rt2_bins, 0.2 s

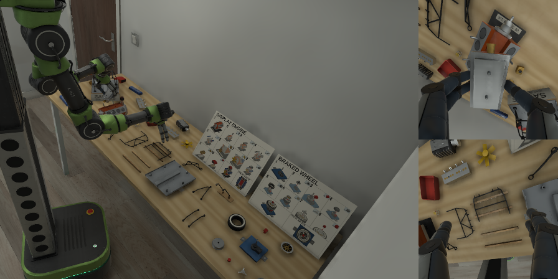R 545 -4 188, 17 22 -96, 15 -97 -20, 126, tips 0 -75 146, 12 74 147, -12 74 147. L 343 400 193, 30 1 -96, -70 68 -21, 52, tips 0 34 145, 12 -36 147, -12 -35 147. Base. Camera 136 -1257 1153, 40 69 -60, 91 -39 16

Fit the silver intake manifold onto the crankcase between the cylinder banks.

0 128 128 128 128 128 128 0 128 128 128 128 128 128 128 128 128 132 120 117 130 157 87 179 128 128 128 128 128 128 128 128 128 128 128 128
